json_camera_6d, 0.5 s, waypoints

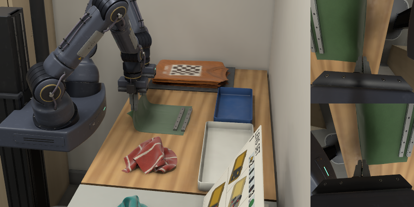R -82 15 1941, 2 91 41, 98 6 -19, 2. L -53 -49 2085, 2 91 42, -98 -6 19, 2. Base. Camera 893, -1 -91 -41
{"right": {"position": [-0.082, 0.015, 1.941], "rotation": [0.199, -0.411, 0.890, 0.980, 0.062, -0.191], "gripper": 0.002}, "left": {"position": [-0.053, -0.049, 2.085], "rotation": [-0.195, 0.412, -0.890, -0.981, -0.062, 0.186], "gripper": 0.002}, "base": [0.000, 0.000, 0.000]}

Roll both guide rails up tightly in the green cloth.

{"right": {"position": [0.034, -0.012, 1.907], "rotation": [0.199, -0.408, 0.891, 0.979, 0.032, -0.204], "gripper": 0.000}, "left": {"position": [0.062, -0.076, 2.050], "rotation": [-0.195, 0.410, -0.891, -0.979, -0.028, 0.202], "gripper": 0.000}, "base": [0.000, 0.000, 0.000]}
